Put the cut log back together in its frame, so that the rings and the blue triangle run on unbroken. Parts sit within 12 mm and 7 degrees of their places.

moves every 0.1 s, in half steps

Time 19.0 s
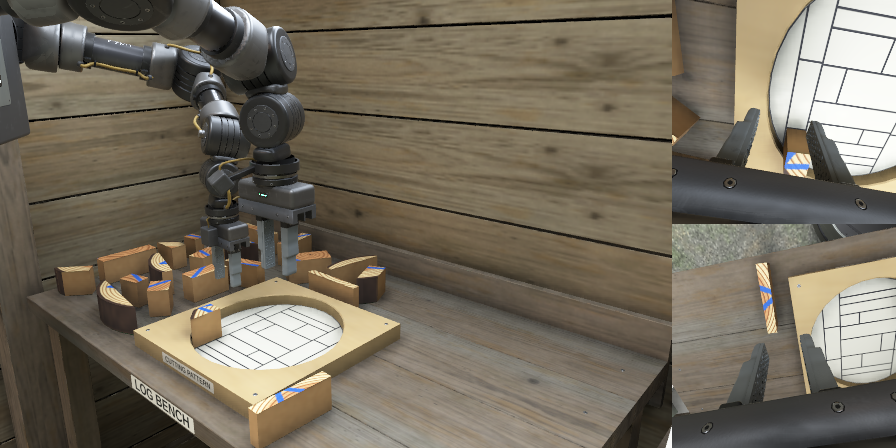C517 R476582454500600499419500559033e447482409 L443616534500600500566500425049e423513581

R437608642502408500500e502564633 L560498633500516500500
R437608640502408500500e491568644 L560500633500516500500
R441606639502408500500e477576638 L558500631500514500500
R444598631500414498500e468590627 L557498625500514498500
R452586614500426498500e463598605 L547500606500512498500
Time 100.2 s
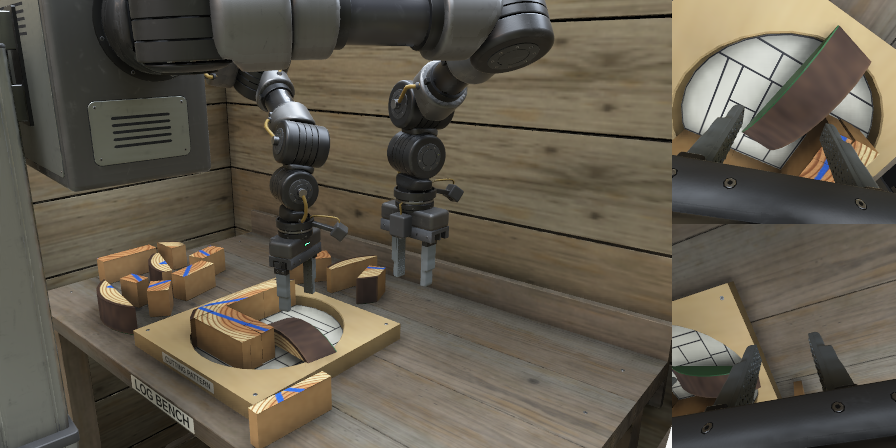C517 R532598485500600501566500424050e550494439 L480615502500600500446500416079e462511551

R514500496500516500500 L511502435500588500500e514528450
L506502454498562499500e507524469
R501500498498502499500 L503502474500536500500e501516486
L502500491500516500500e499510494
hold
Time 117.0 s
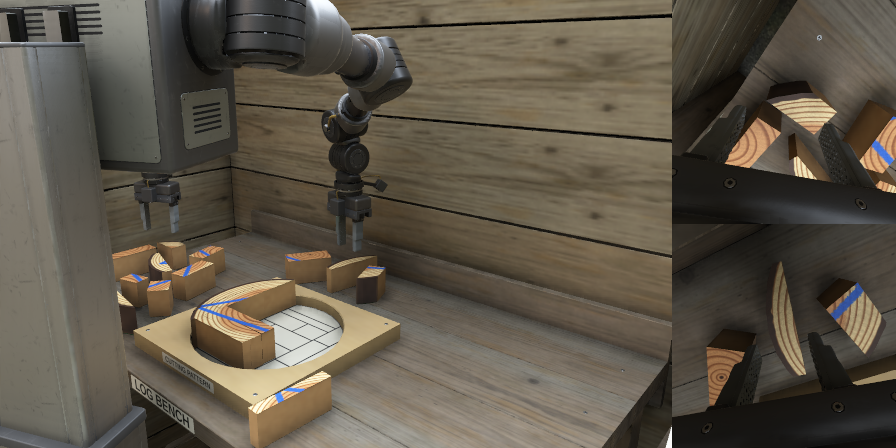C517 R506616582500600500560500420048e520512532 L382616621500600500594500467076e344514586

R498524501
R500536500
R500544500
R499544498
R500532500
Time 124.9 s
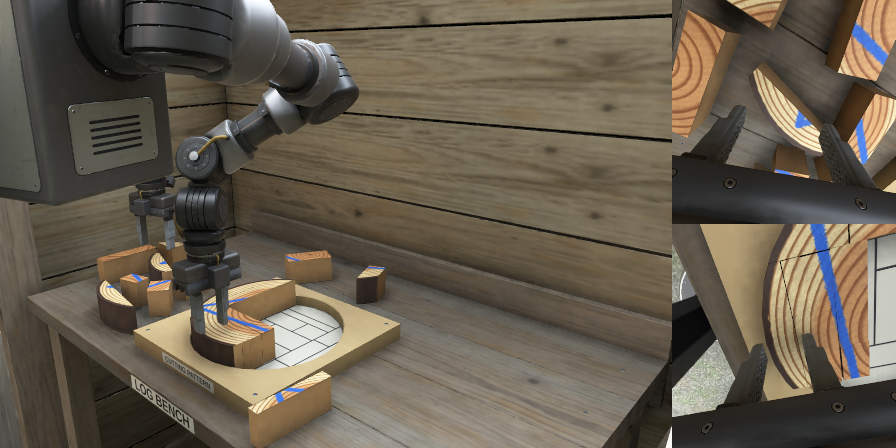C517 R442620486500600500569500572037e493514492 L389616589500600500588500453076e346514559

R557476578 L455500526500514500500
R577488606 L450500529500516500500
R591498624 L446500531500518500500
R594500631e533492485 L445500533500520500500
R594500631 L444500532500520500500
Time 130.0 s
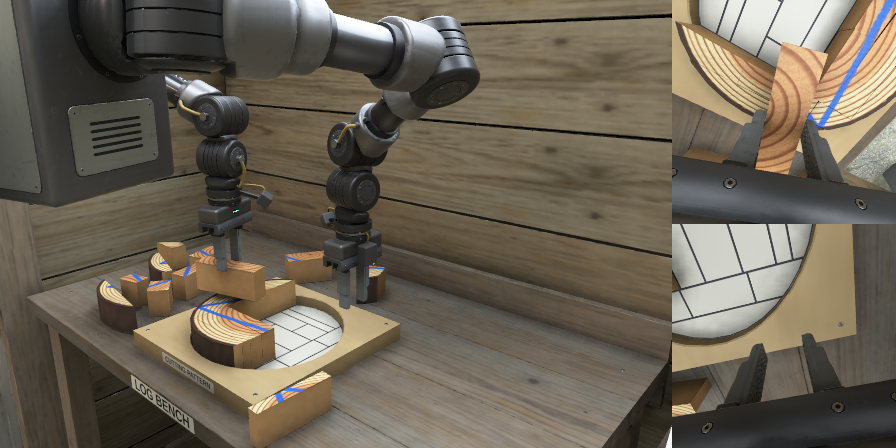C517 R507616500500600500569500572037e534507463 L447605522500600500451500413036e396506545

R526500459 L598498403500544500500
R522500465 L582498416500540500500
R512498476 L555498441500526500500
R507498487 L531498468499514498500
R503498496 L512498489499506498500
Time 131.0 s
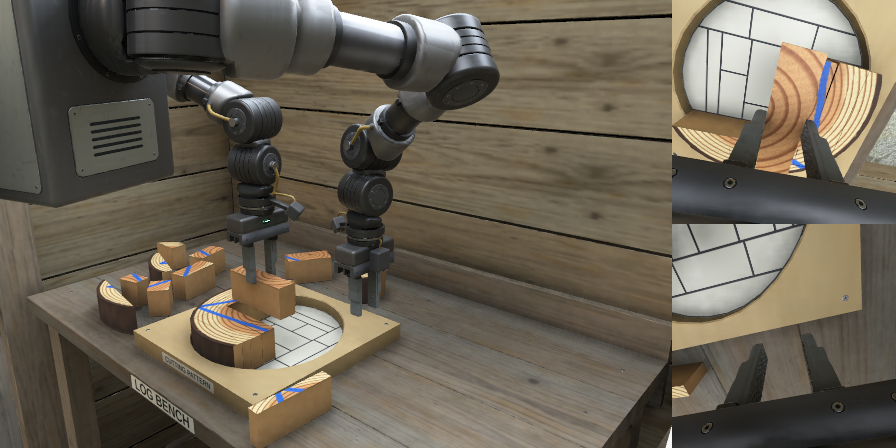C517 R511616494500600500569500572037e539507457 L463605506500600499431500428036e414506530

L500506500501500502500
L498516501
L499532498
L499542498
L497552499e495548491
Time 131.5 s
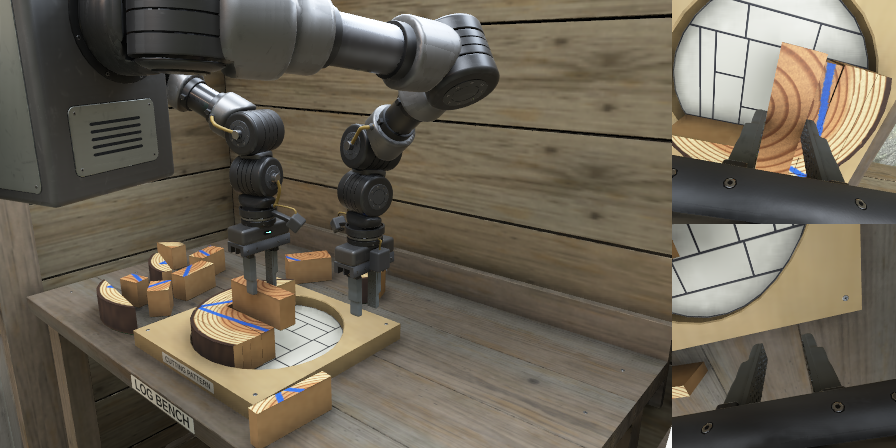C517 R511616494500600500569500572037e539507457 L463611506500600500431500428036e415510528

L492552502e490552494
L487548500
L485540501e486542499
L487530500e485534501
L490520498500500500510e488526502
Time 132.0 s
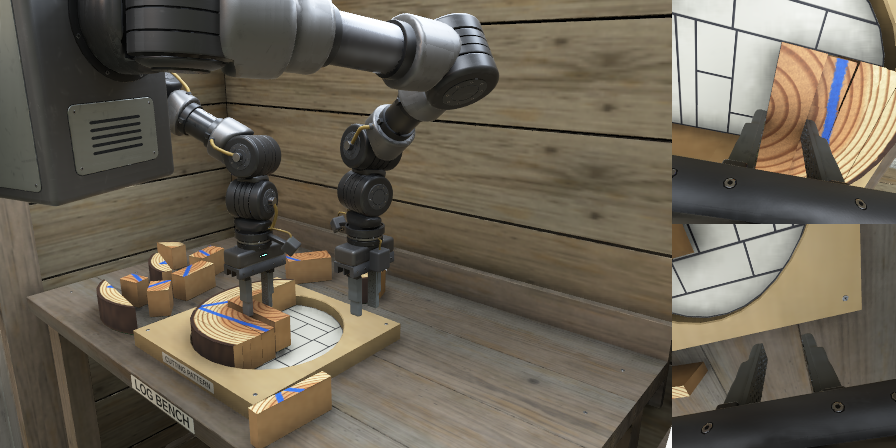C517 R511616494500600500569500572037e539507457 L460621506500600500431500428036e412521527

L496508500502500499505
hold
hold
L500498500
R497500504 L498490501
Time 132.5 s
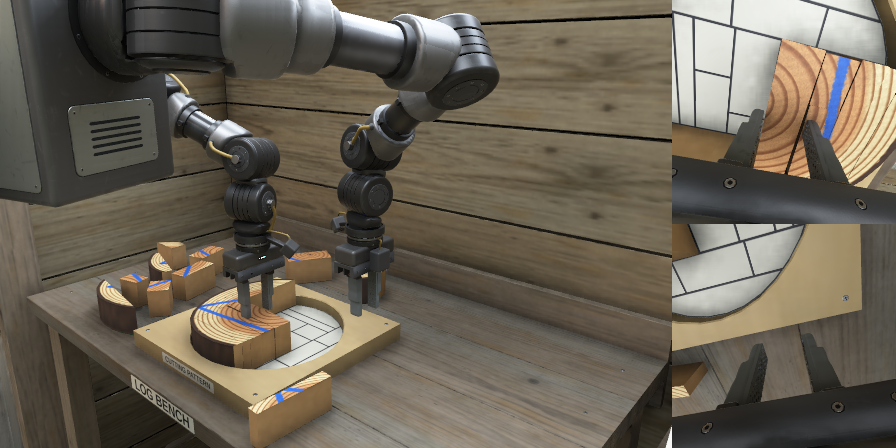C517 R511616494500600500569500572037e539507457 L460622507500600501431500428041e412522527

R492500511 L495478503
R483500527 L478468514500498500500
R471498543 L455466531500496500510
R461498559 L421478555498492501500
R454500567 L394490574498490501500
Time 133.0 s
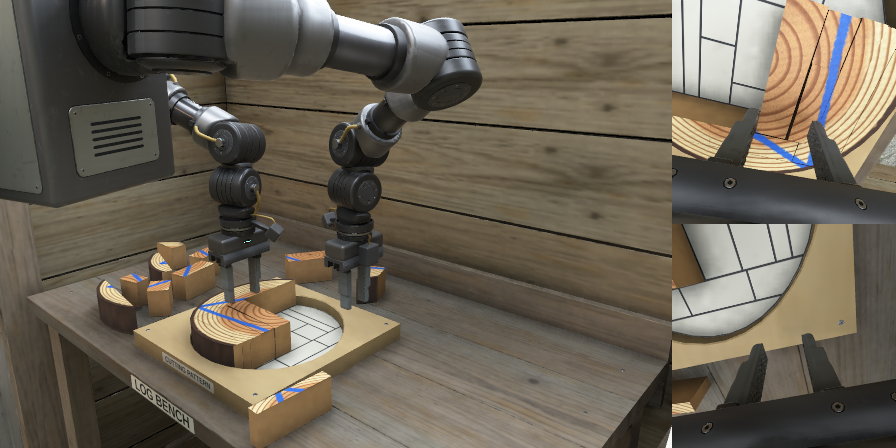C517 R506616501500600500569500572037e535507463 L453616511500600501433500426051e405518536

R452500573 L378500585498488501500
R451500574 L373500590500488500500
R452498571 L371500591500488500500
R453498570 L370498589500488500500
R454498572 L372500588500488500500
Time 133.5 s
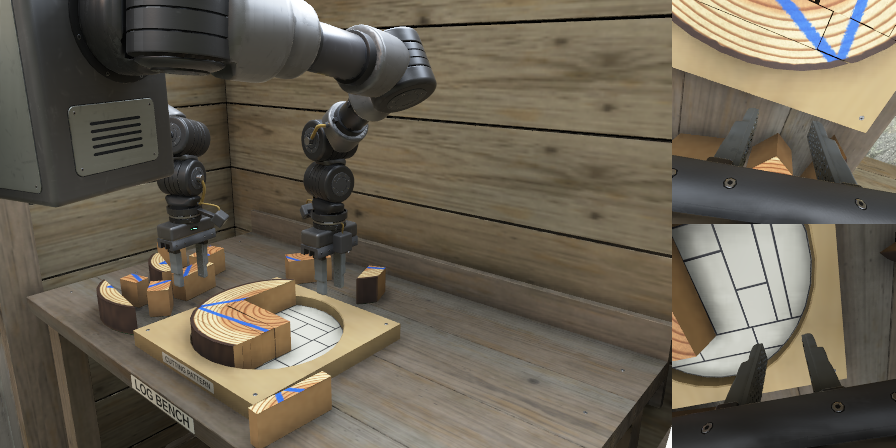C517 R494616519500600500569500572037e521510477 L420616534500600500441500419051e375515553

R454500572 L372500588500488500500
R452500571 L371500589500488500500
R453500570 L374500587500488500500
R457500564 L384500580500490500500
R464500555 L399500569498492501500
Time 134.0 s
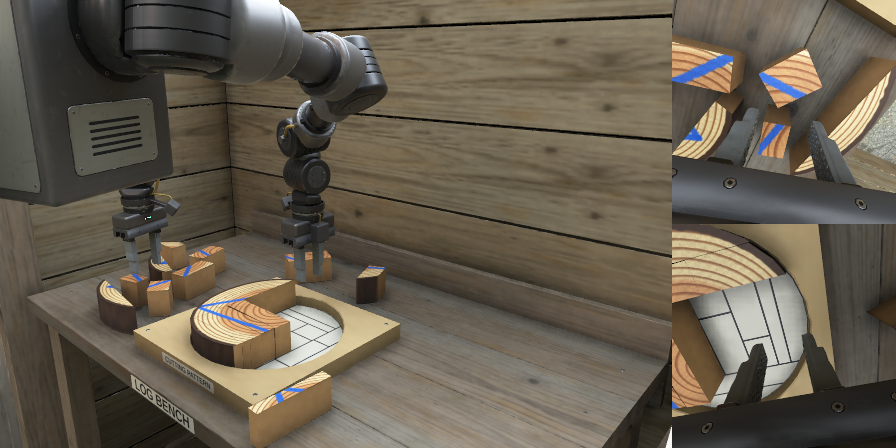C517 R483616536500600499569501572037e504512488 L391616554501600500449500414051e343511559

R477500537 L430500548500494500500
R489498522 L462498527501496502500
R498500508 L488498511
hold
hold
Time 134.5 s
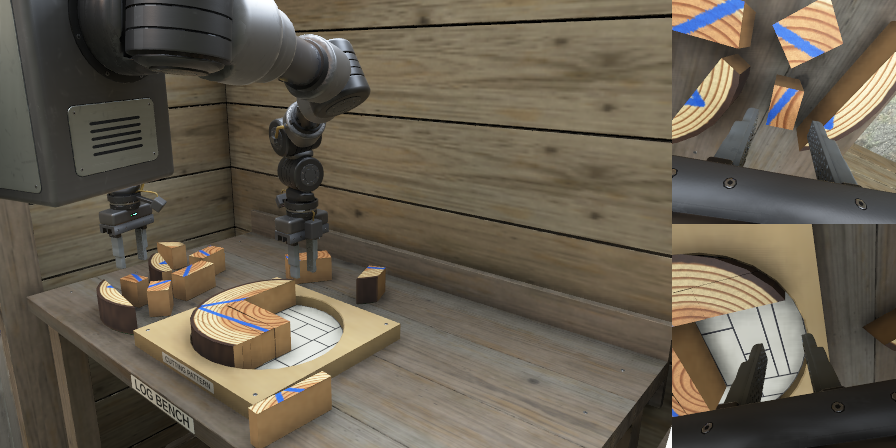C517 R481616540500600500569500572037e498513491 L383616559500600500451500413051e334510559

hold
hold
hold
L500504500
L502508499
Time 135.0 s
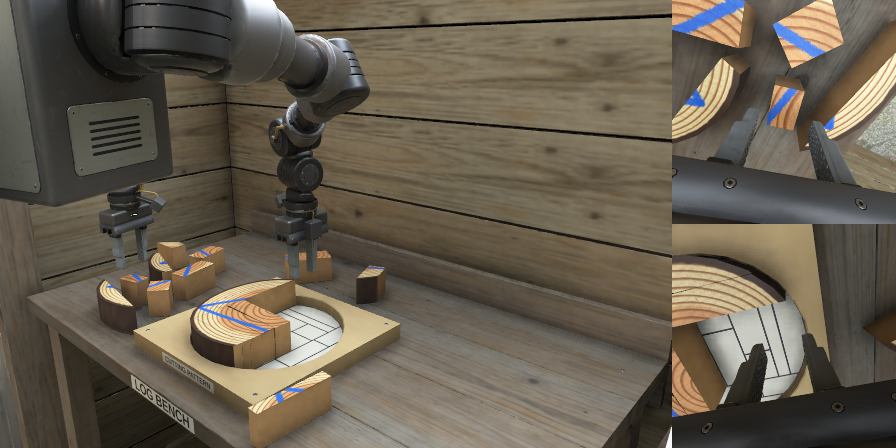C517 R480616540500600500569500572037e498513491 L383616559500600500451500413051e334510559

L499522498
L499534498
L497542499
L500540500
L500530500
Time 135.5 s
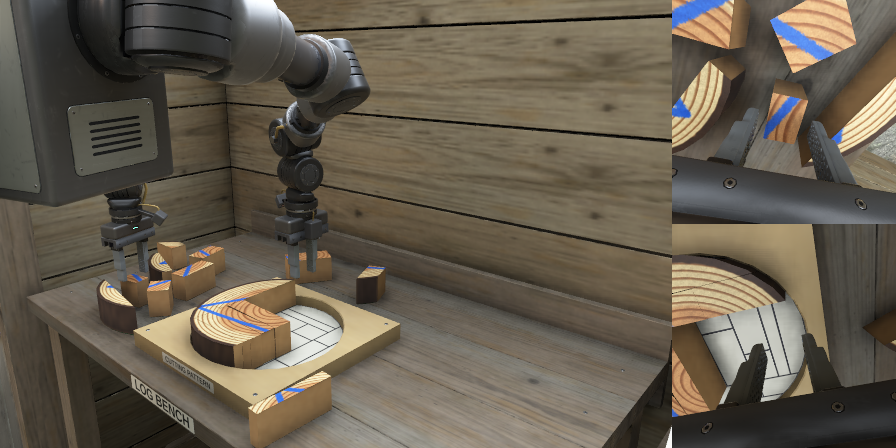C517 R480616540500600500569500572037e498513491 L383624559500600500451500413051e336515558

L502518499500500500477
hold
hold
L499500498
hold
hold
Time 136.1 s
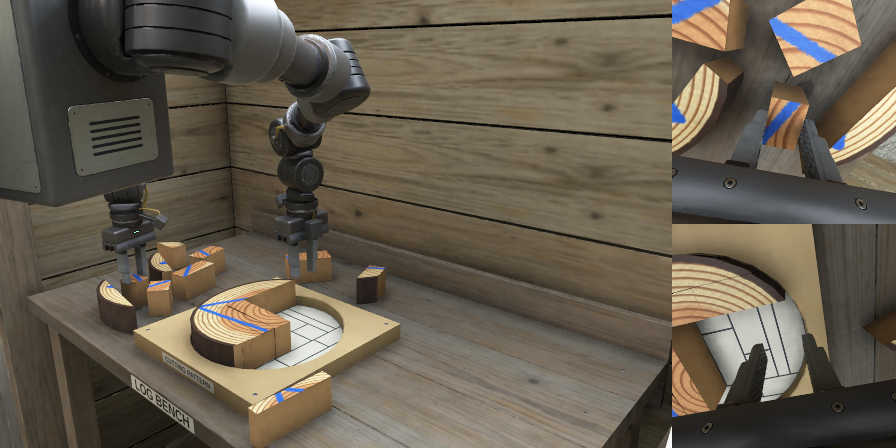C517 R480616540500600500569500572037e498513491 L383626559500600500451500413034e337516558

L500498500500500500491
R503500496 L500492500
R506498490 L500480500e497482504
R515498476 L500452500e493460508
R525498462 L505426497500498500500
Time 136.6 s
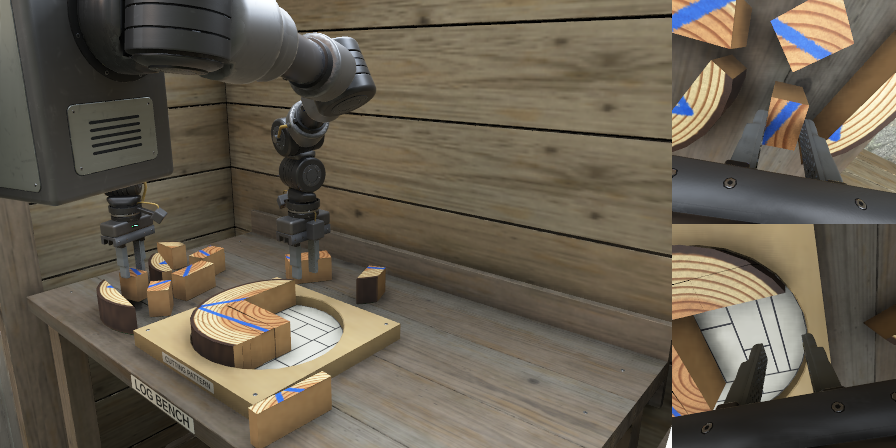C517 R482616537500600500569500572037e500513490 L383620559500600500451500413034e336513559

R534500448 L523408488500488500500
R539500441 L547410477500478500500
R542500437 L580436462500462500500
R541500436 L606462453498450501500
R542500437 L624486443498440501500
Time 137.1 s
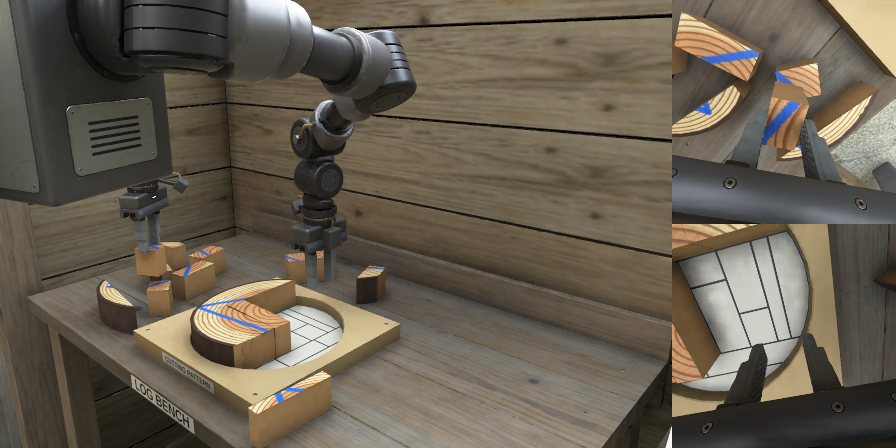C517 R491616523500600500569500572037e515511481 L399605552500600500476500403034e344505560

R541502437 L630494442500436500500
R542500437e552490457 L630500438500436500500
R541500436e551486455 L628500439502436499500
R539498436 L628500439500436500500
R540500438 L628500439500436500500e632506450
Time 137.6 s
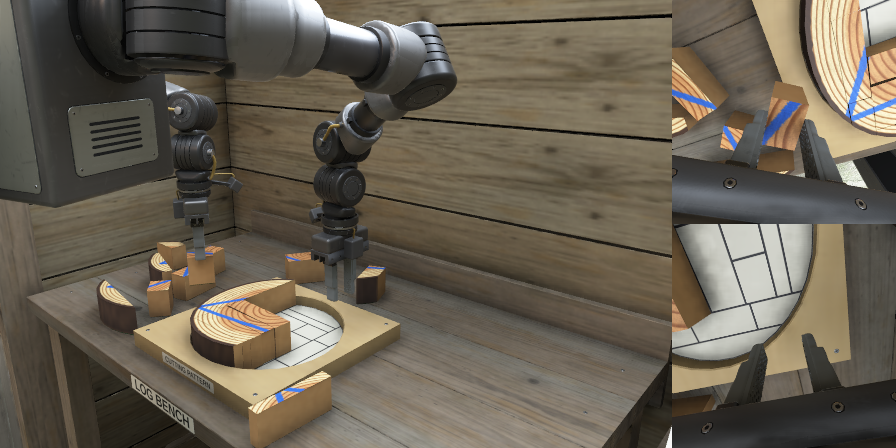C517 R501616509500600500569500572037e528508471 L430605538500600500528500404034e374511555

R540500438 L631498440500436500500e634494441
R542500437 L629498441502438499500
R537500442 L619498446502442499500
R533500451 L599500452502450499500
R519500467500500500500 L569498468501464497500
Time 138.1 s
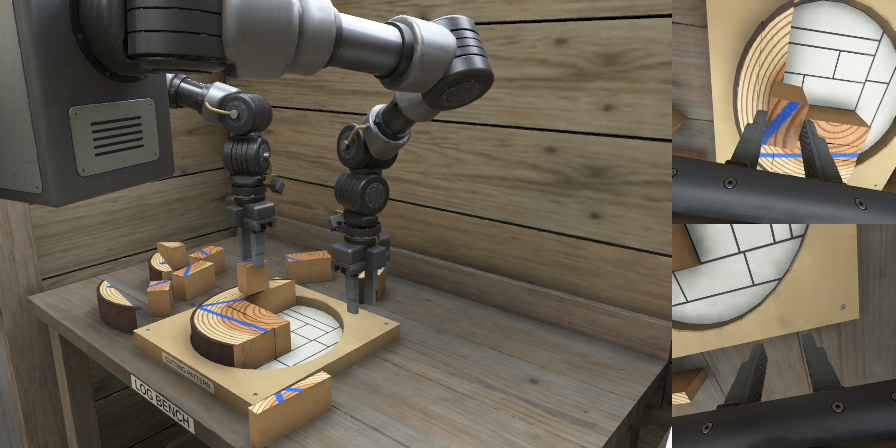C517 R509616496500600500569500572037e538507459 L456605527499600500566500425034e402512540

R510498481 L538500482499480498500
L513500495499492498500
hold
hold
R500500500
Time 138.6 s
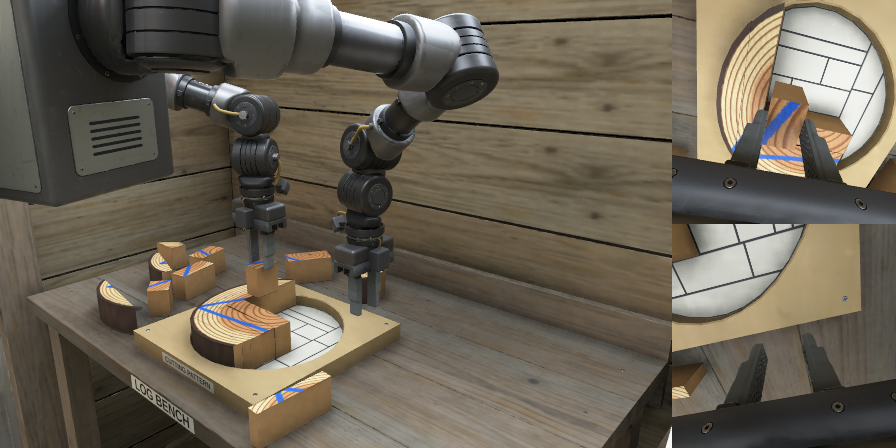C517 R511616494500600500569500572037e539507456 L461605524500600500573500431034e406513536

hold
L500502500
L501508502
L501522502
L500536500
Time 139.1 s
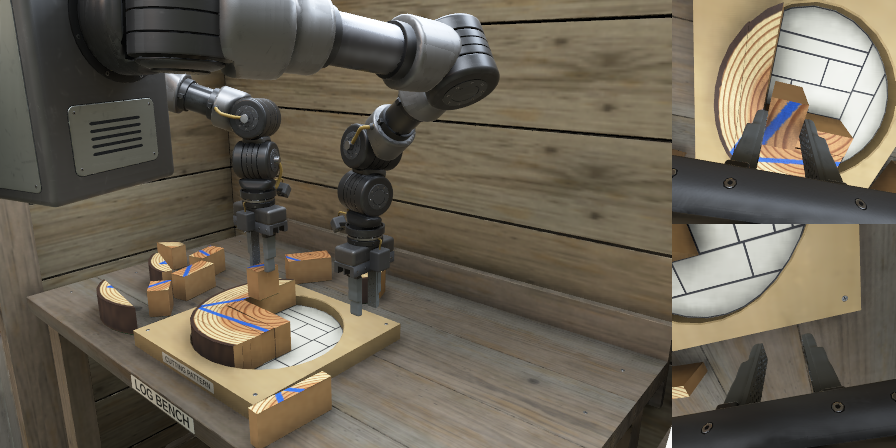C517 R511616494500600500569500572037e539507456 L461607524500600500572500431034e406514535

L497550499
L495556498
L491554500
L486548499
L484538499
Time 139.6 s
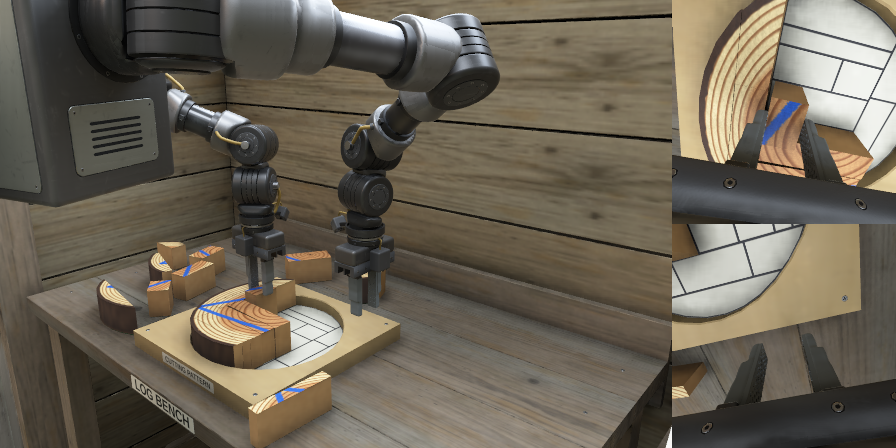C517 R511616494500600500569500572037e539507456 L459620524500600500572500431034e406522533

L488524499
L493514499501498502510
L497506499501498502505
L499502498500500500500
hold
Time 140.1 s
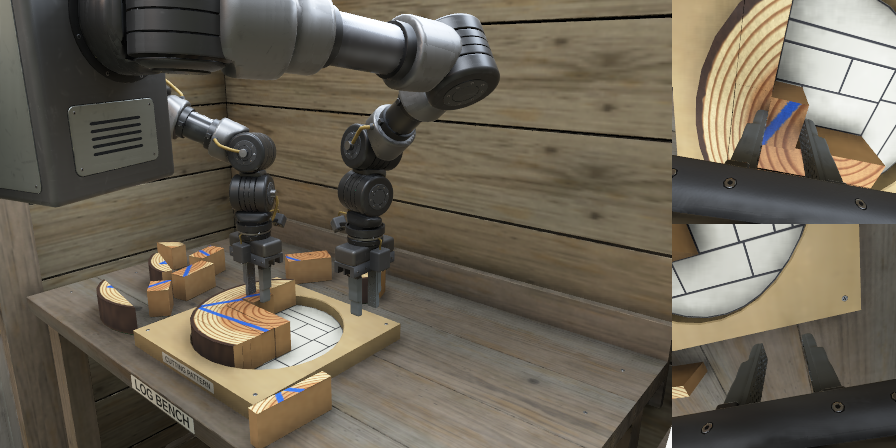C517 R511616494500600500569500572037e539507457 L458622524500600500573500431034e405524532

L498498501
hold
hold
hold
R497500504500502500520 L500494500
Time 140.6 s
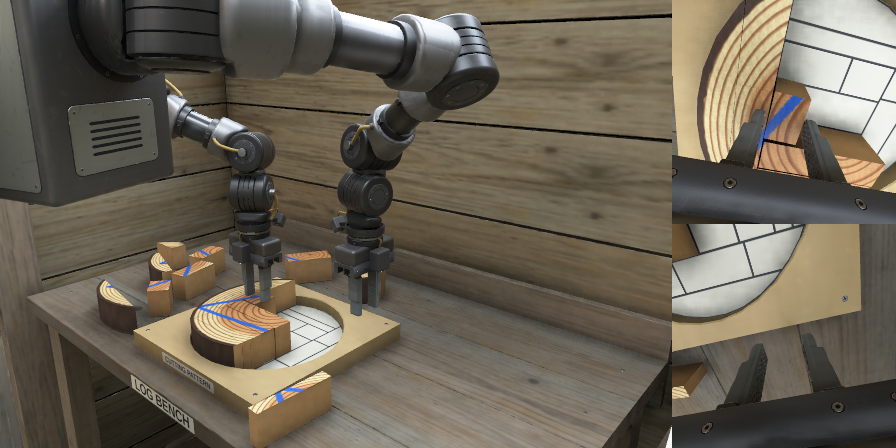C517 R511616494500600500569500572037e539507457 L458622524500600500573500431039e405524533

R492500511500506500500 L500484500
R479500534500520500500 L493474513500504500500
R460500562500540500500 L484466533500510500500
R440500595500560500500 L470470563500518500530
R425498619500574500500 L457482595500526500500
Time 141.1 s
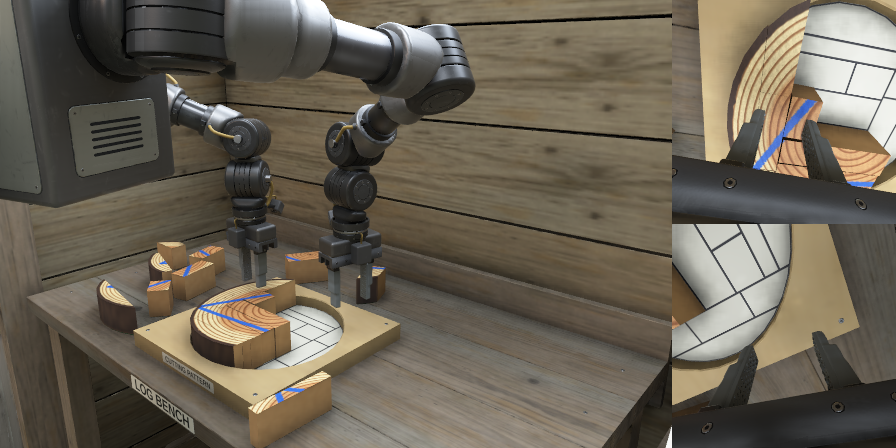C517 R503616507500600500587500549057e533509465 L455616531500600500567500426039e402520537

R418498632500582500500 L445496618500534500500
R414500633500584500500 L440500631500538500500
R419500624499580498500 L444500625500536500500
R427500611499574498500 L449498613500534500500
R446498585502556499500 L461498584500526500500
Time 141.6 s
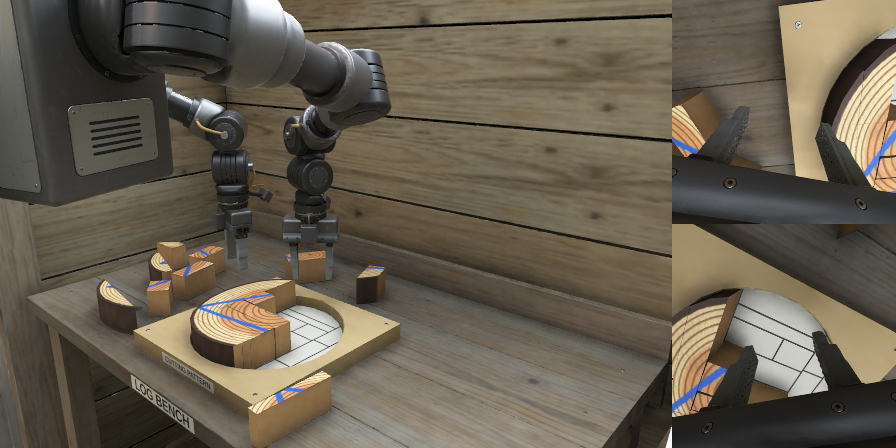C517 R484616536500600499599500487057e507517485 L441616560500600500543500410069e392515546

R465500554502536499500 L474498554500516500500
R485498528502518499500 L488500524500508500500
L498500508
hold
hold
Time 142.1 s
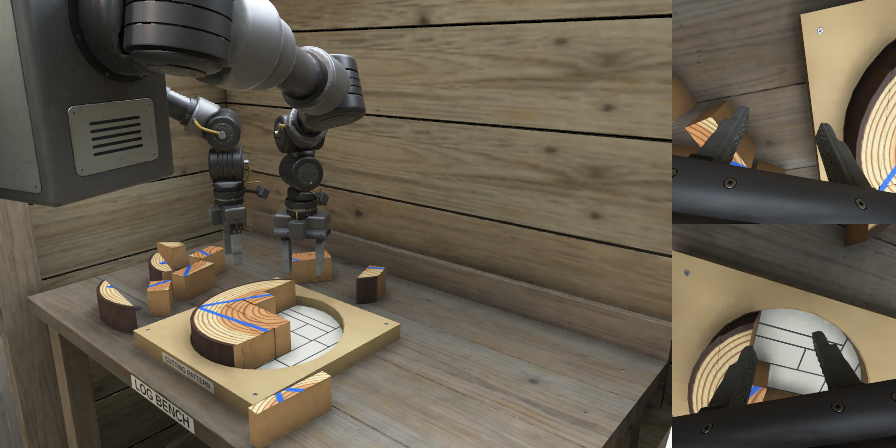C517 R481616541500600500597500475057e497518490 L439616565500600500538500408069e390514547

hold
hold
B507500497
B520500490
B535500484
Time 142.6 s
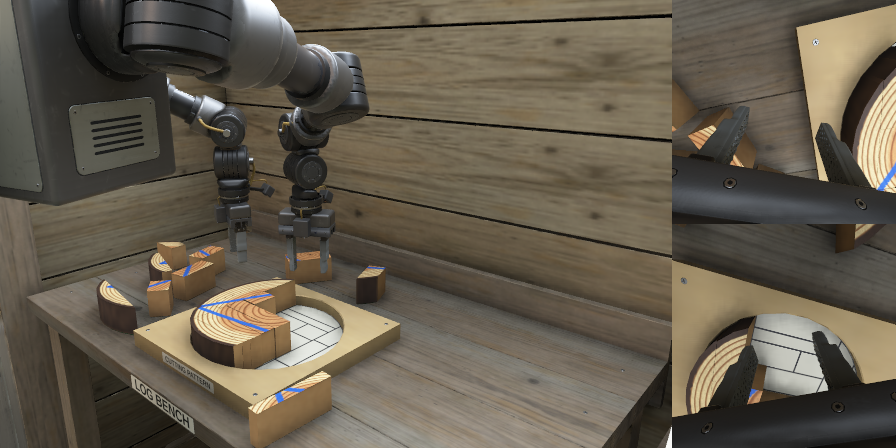C517 R485615543501600501596499474057e500518491 L444615567501600500536500407069e394514550

B545499480
B553499476
R505506504 L505504504 B556499474
B554499476
B548499477
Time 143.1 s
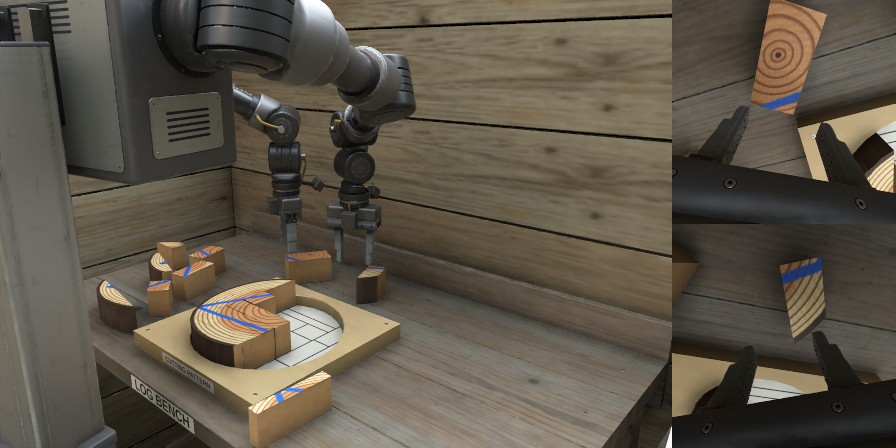C517 R510616559500600500594500465057e519518505 L472616587500600499528500404069e418514572

B538500482
R495496496 L495496496 B525500488
B511500494
hold
hold
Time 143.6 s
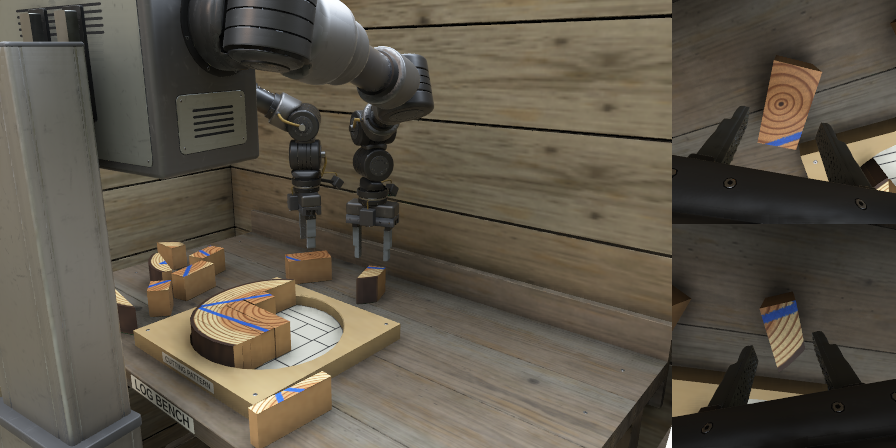C517 R518616564500600500593500463057e527518510 L480616593500600500526500403069e429514582

hold
hold
L505504504
hold
hold
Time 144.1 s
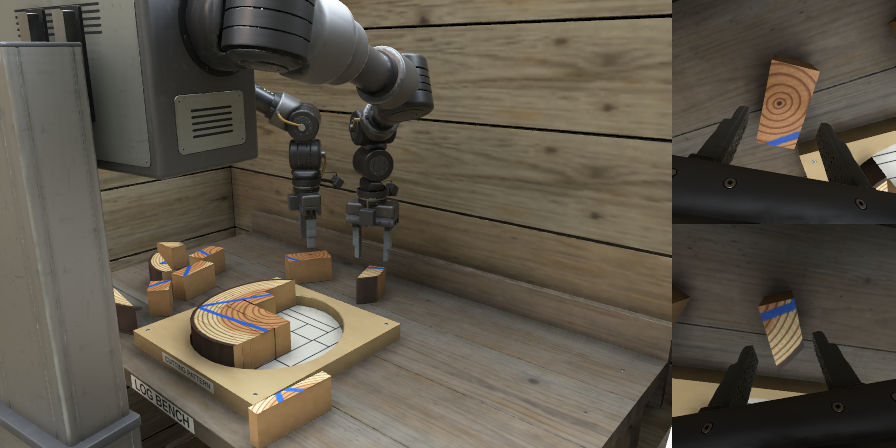C517 R518616563500600500593500463057e527518510 L481616593500600500525500403069e429514582

hold
L499502498
L502508499
L503524500
L503534500
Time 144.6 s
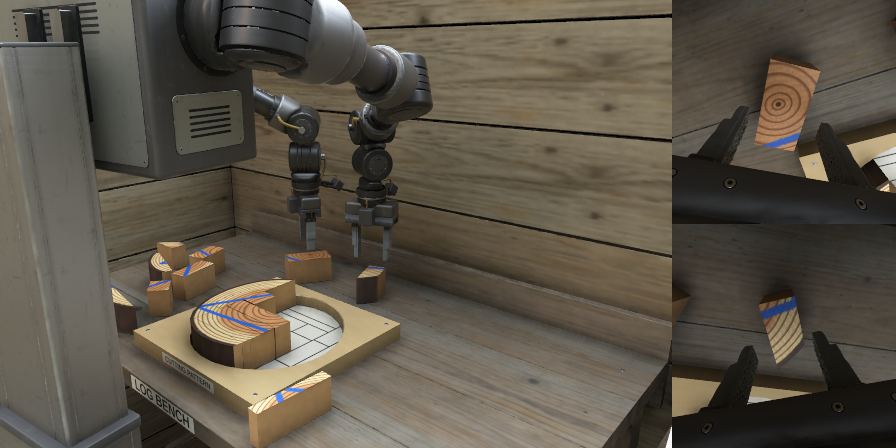C517 R518616563500600500593500463057e527518510 L480618592500600500525500403069e430515581

L500542500
L499540498
L499530498
L500520500500500500477
hold
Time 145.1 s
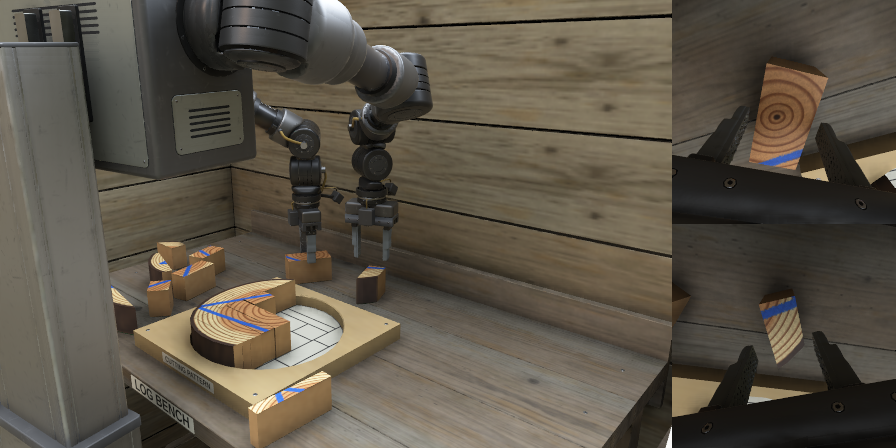C517 R518616563500600500593500463057e527518510 L480626592500600500525500403062e432521577

hold
hold
hold
R500500497 L499492498
R504500492 L499480496502498499500
R509498479 L499450486502490499490
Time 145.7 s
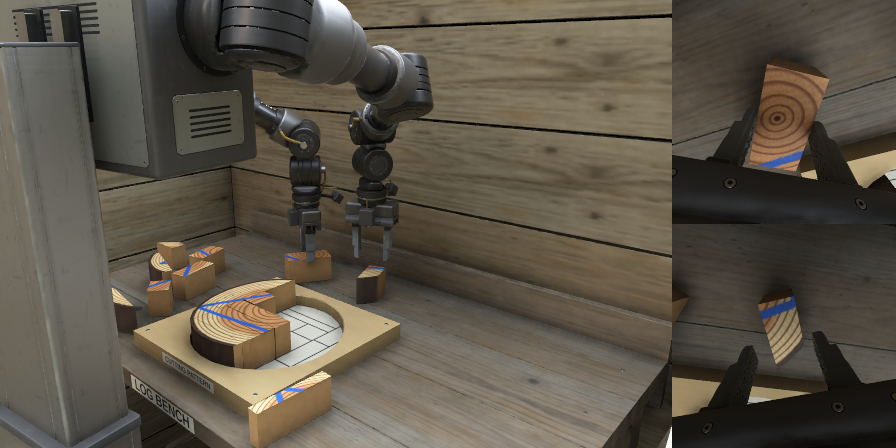C517 R518616563500600500593500463057e528518510 L480625592500600500526500403052e431521577

R514498465 L497424468500476500500
R520498453 L494406430498450501500
R525500445 L491410398498424501500
R526498444 L489432372500406500500
R525498442 L488462363500398500500
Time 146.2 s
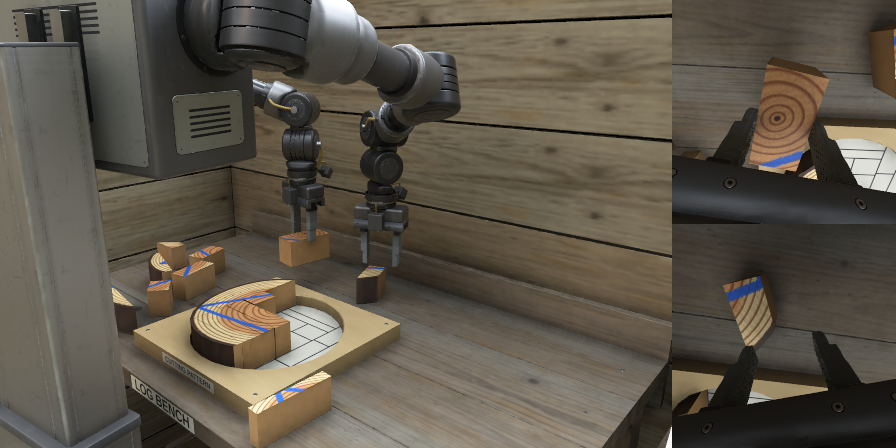C517 R523616552500600500593500463057e539518501 L479607575500600500565500424052e425513585

R525500445 L487486359498396501500e520518480
R525500445 L488494361498394501500e541498471
R524500451 L489498362498396501500e555480463
R520500456 L488500363498398501500e563478454
R514500468 L486500362498396501500e569482442
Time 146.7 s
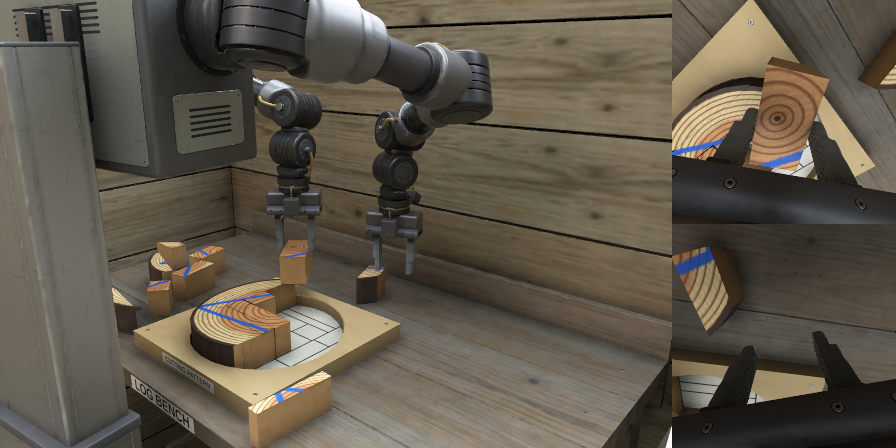C517 R529616540500600500593500463057e549517491 L477605543500600500600500499052e434513578

R508500480 L485500360500394500500e572484433
L485498370500400500500e566498428
L488498385500410500500e555504433
L492498417498434501500e538502450
L495500449498460501500e527494466
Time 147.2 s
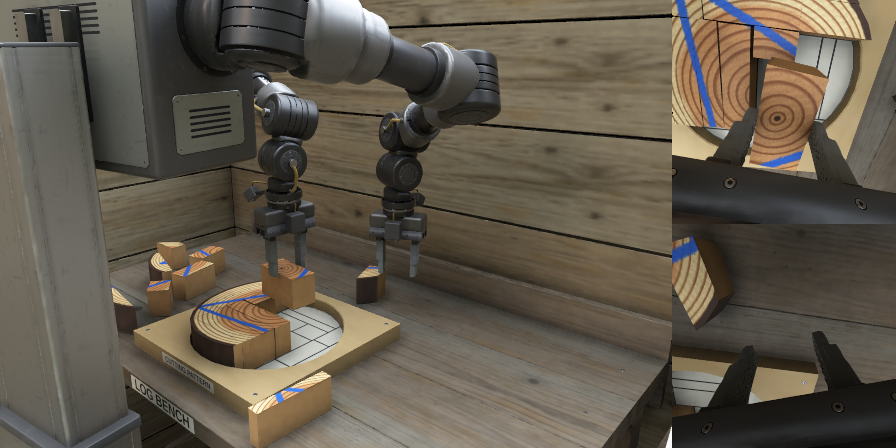C517 R530616538500600500593500463057e551517489 L474605514500600500574500567052e448512563

L498500480500482500500e512492486
Le505496494
hold
hold
hold
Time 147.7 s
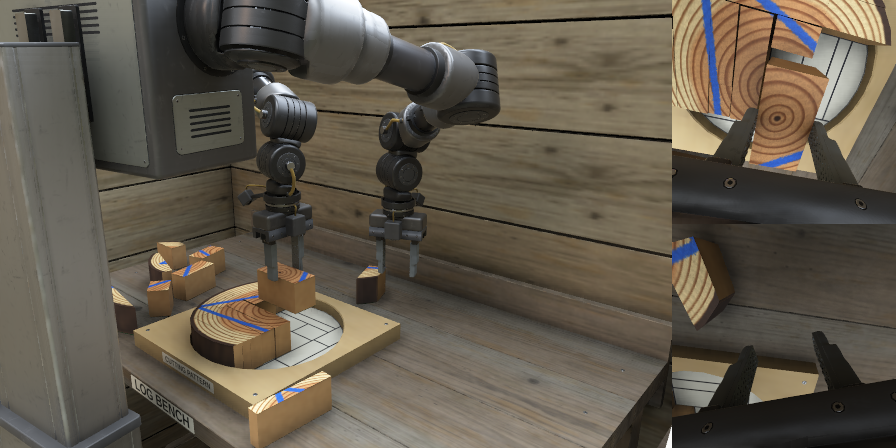C517 R530616538500600500593500463057e551517489 L474605512500600500569500573052e450511561

L500504500
L498514501
L497530500
L497542500
L496550498
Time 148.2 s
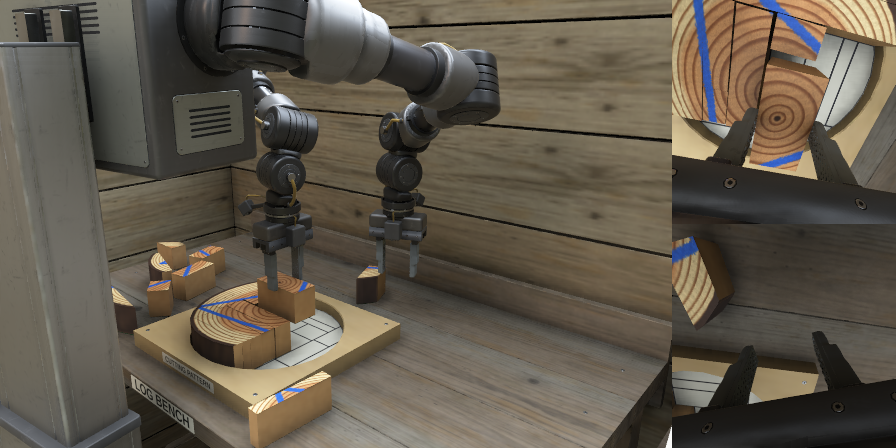C517 R530616538500600500593500463057e551517489 L473611512500600500569500573052e449515560

L496552501
L488550501
L486542501
L487530499
L490518500498500501510
